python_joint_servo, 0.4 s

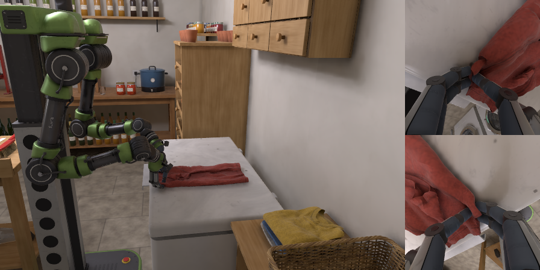R joints -6 -25 129 37 -65 132, 371 -108 868, 15 17 -97, -63 -75 -22, 6, tips 0 -9 146, 12 13 146, -12 15 146. L joints -25 -24 126 27 -51 148, 372 20 869, 20 -23 -95, 61 -73 30, 0, tips 0 7 146, 12 -9 147, -12 -9 147. Torso joints 640. Base. Camera 374 -1263 1484, 14 94 -32, 99 -15 1
right.servo_j([-0.104, -0.442, 2.250, 0.653, -1.140, 2.304])
right.gripper.move(0.006)
right.move_thumb(0.000, -0.009, 0.146)
right.move_index(0.012, 0.013, 0.146)
right.move_middle(-0.012, 0.015, 0.146)
left.servo_j([-0.442, -0.414, 2.202, 0.476, -0.885, 2.577])
left.gripper.move(0.000)
left.move_thumb(0.000, 0.007, 0.146)
left.move_index(0.012, -0.009, 0.147)
left.move_middle(-0.012, -0.009, 0.147)
torso.move(0.640)
base.move(0.000, 0.000, 0.000)

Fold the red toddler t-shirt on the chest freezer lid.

right.servo_j([-0.104, -0.443, 2.245, 0.656, -1.133, 2.299])
right.gripper.move(0.000)
right.move_thumb(0.000, -0.002, 0.146)
right.move_index(0.012, 0.006, 0.147)
right.move_middle(-0.012, 0.009, 0.146)
left.servo_j([-0.442, -0.413, 2.202, 0.477, -0.886, 2.577])
left.move_thumb(0.000, 0.005, 0.146)
left.move_index(0.012, -0.005, 0.146)
left.move_middle(-0.012, 0.000, 0.147)
